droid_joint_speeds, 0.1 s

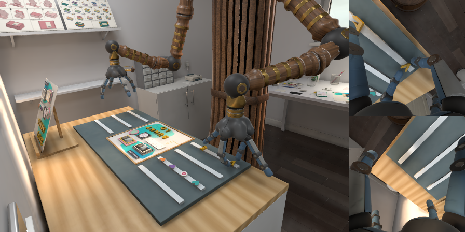R joints 80 13 -65 110 12 -115 -11, 522 -429 156, 0 -1 -100, 100 0 0, 195, tips 0 -110 179, 146 0 158, 0 109 178, -146 0 158. L joints 95 50 -118 106 43 -80 25, 462 427 43, 0 0 -100, -100 0 0, 38, tips 0 29 179, 146 0 158, 0 -28 179, -144 0 160. Torso joints 614. Base. Camera 1046 874 505, -55 -75 -36, -79 60 -6

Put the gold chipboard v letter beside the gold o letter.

[0.00, 0.00, 0.00, 0.00, 0.00, 0.00, 0.00, 0.00, 0.000, 0.000, 0.000, 0.000, 0.000, 0.000, 0.000, 0.000, 0.000, 0.000, 0.000, 0.000, 0.01, -0.01, -0.02, -0.02, -0.02, 0.03, -0.01, 0.80, 0.000, 0.000, 0.000, 0.000, 0.000, 0.000, 0.000, 0.000, 0.000, 0.000, 0.000, 0.000, 0.000, 0.000, 0.000, 0.00]
